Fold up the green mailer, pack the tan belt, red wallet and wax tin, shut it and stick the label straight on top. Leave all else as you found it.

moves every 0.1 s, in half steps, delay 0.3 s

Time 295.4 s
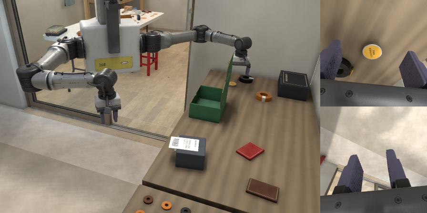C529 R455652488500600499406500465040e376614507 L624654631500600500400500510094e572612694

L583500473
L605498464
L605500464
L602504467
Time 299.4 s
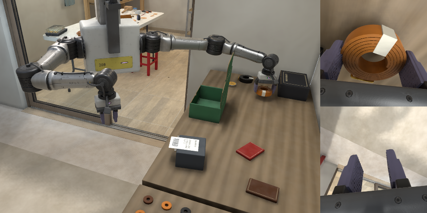C529 R455652488500600499406500465040e376614507 L658668607500600500401500511087e588616648

L400464538501506503500
L401466536501506503500
L399468537499506502500
L397472535499508502500
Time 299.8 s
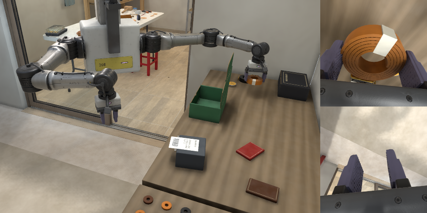C529 R455652488500600500406500465040e376614507 L641656614501600500401501512087e584611669

L393478529499508502500
L392484520499508502500
L390492507499506502500
L391502490501506503500
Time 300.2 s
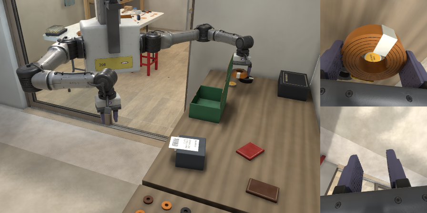C529 R455652488500600500406500465040e376614507 L620649621501600500402501517087e576609687

L402510460501508503500
L417514434499508502500
L435514412499508502500
L447512402499508502500
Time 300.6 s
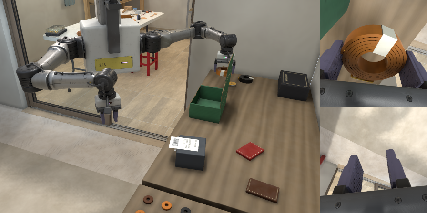C529 R455652488500600500406500465040e376614507 L597648621501600500402501522087e569607697

L455512396499508502500
L460512395499506502500
L461512396500506500500e542524394
L463512399500506500500e534518393
